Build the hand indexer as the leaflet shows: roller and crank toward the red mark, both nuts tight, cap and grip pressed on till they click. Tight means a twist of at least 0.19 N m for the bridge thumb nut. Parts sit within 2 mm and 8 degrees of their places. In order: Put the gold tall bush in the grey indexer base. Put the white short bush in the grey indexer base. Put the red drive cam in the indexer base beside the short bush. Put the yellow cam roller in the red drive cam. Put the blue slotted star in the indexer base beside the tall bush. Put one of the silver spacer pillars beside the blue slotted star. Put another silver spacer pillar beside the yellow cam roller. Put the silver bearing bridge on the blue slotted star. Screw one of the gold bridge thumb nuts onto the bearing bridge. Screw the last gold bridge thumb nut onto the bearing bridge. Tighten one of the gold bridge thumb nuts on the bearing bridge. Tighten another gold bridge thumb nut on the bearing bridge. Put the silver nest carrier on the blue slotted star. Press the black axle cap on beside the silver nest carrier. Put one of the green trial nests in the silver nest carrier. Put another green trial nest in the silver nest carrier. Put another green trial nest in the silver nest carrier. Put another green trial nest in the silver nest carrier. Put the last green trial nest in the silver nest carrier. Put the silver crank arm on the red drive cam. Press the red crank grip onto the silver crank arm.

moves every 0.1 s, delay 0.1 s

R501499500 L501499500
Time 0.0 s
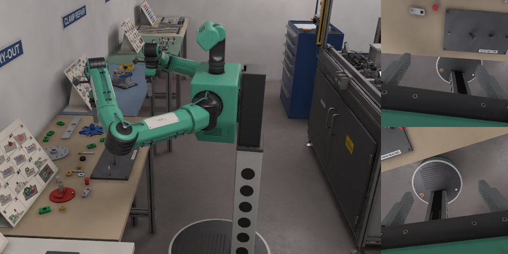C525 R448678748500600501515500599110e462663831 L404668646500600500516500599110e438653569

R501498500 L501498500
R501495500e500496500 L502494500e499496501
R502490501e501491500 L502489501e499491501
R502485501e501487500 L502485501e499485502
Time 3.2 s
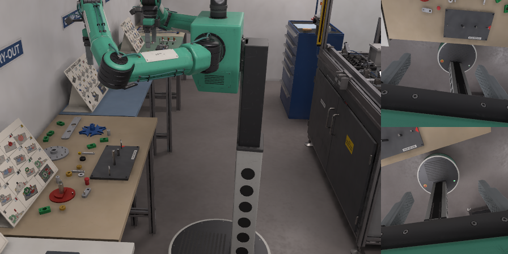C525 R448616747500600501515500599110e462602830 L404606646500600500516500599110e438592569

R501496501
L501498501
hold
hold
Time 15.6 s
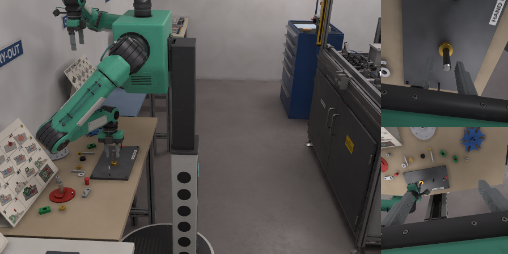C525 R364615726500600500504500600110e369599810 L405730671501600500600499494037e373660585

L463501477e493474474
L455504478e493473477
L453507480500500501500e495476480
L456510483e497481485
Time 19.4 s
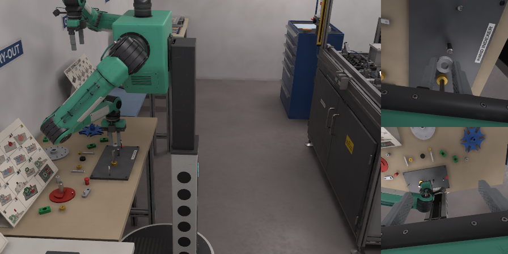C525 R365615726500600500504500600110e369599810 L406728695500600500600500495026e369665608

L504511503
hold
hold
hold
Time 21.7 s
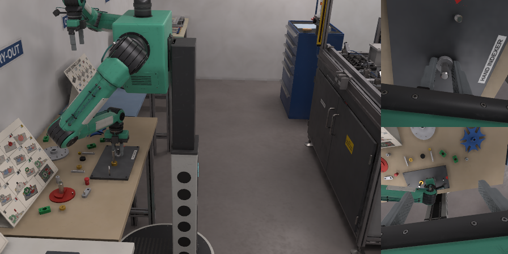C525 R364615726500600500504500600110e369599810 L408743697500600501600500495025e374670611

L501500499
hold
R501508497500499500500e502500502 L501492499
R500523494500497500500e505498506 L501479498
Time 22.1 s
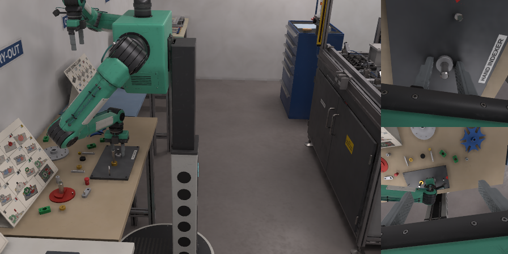C525 R364615726500600500504500600110e370599810 L408743696500600501600500495037e374670611

R499537492500495500500e507497508 L498472494
R498545490500494500500e506494507 L494471487
R498548490500494500460e504499505 L487475477500500500495
R499549490500494501460e501514501 L477481468
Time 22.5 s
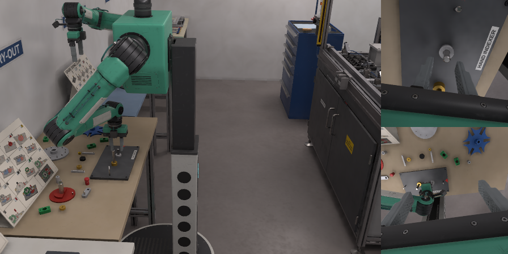C525 R364630723500600501497499600110e372598812 L406733694500600501600500495037e371667608

R499550489499494501460e499526495 L473487462
R498550489499494500460e499530495 L472490459
R498550490500493500462e498528492 L473491457500499500500
R499550490500493501500 L475492456
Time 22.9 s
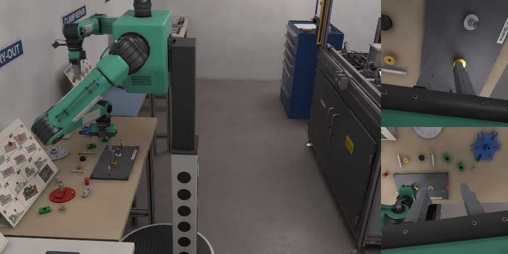C525 R362652719500600500488500599043e372607811 L395726678500600501600500495032e367656590

R499549490500494501500 L477493456
R499550490500494500500 L477494455e507469456
R499550491499494500500 L477494455
R498550491499494500500 L478494454
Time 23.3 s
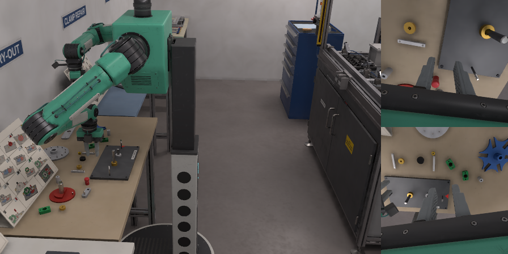C525 R361675715500600500478500598026e371619807 L384723659500600501600500496032e369644570

R498550491500494501500 L478494454
R498550491500494501500 L478494454
R499549492500494500500 L478495455499500501500
R499550492500493500500 L478496455e519473472
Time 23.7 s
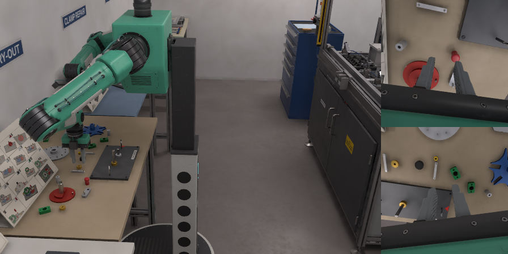C525 R360697711500600500469500595026e372630802 L374721639501600501600500496032e377631552

R498549492499493501500 L479498458
R498550492499494501500 L480501461
R499550492500495501500 L485506469
R499549493500495501500 L491512481
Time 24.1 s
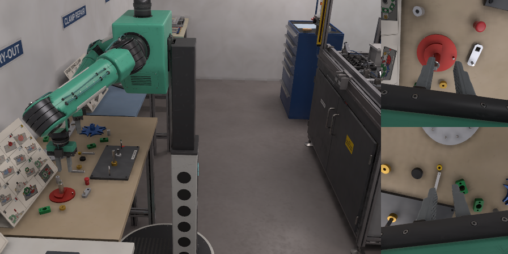C525 R359719707500600500460501591026e372640796 L364720620500600501600500496032e386621541

R499542495500496500500 L497511492
R499532498500497500500 L500505499
R500520500
R502508501 L501499501
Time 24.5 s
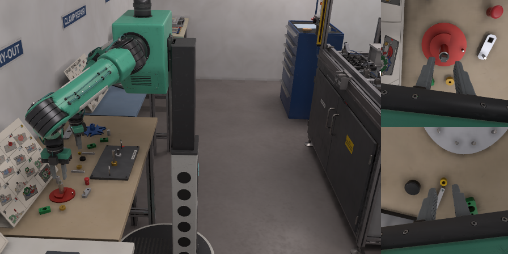C525 R358738704500600500454500589026e373648789 L361725615500600501600500496032e388621539

R501501501
hold
hold
hold
hold
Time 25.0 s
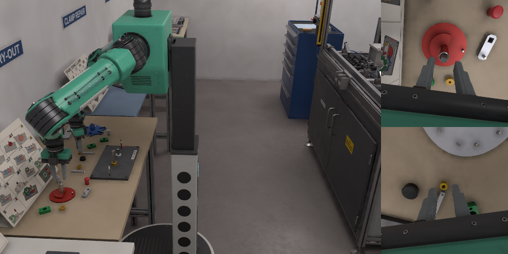C525 R358741704500600500454500589026e374649789 L361725615500600501600500496032e388621539

R502498501 L501499503
hold
hold
hold
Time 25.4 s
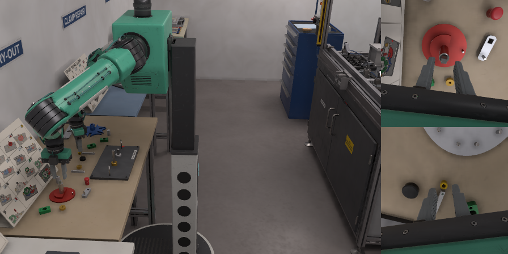C525 R358740704500600500454500589026e374649789 L361725615500600501600500496032e388621539

L501509501
L501520500
L501524500
L500521500
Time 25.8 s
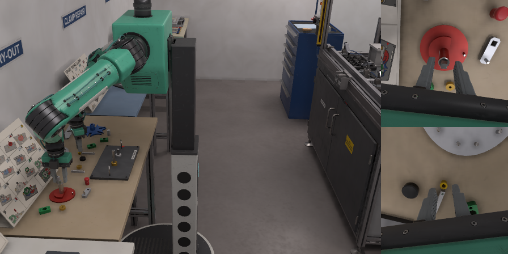C525 R358740704500600500454500589026e374649789 L361731615500600501600500496032e387624541

L501515501
L502509501
L502504501
hold
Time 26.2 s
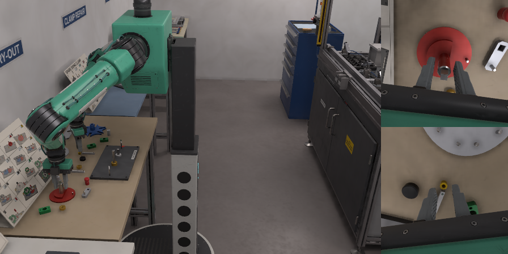C525 R358740704500600500454500589026e374649789 L361737615500600501600500496032e386628543

L500499501
L500499501500501500468
hold
hold
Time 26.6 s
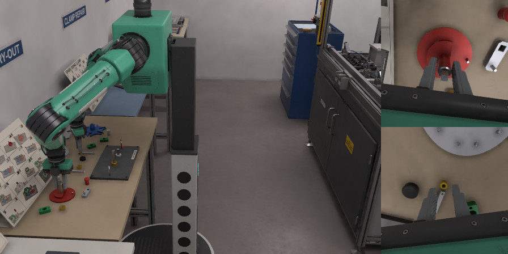C525 R358740704500600500454500589026e374649789 L361737615500600501600500495019e386628543

hold
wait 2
L502485503499498500500e497493499
L504471507499496500500e498487496
L509469515500493500500
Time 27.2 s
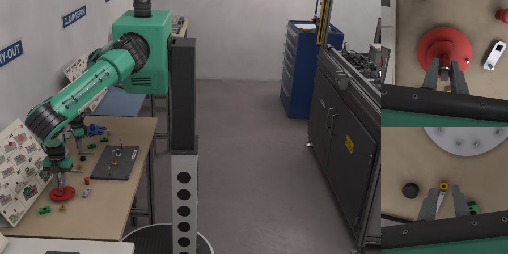C525 R358740704500600500454500589026e374649789 L361733616500600500600500497019e386627543

L514474524500488500500
L517480531500485500500
L518484535500483500500
L519487535500482500500
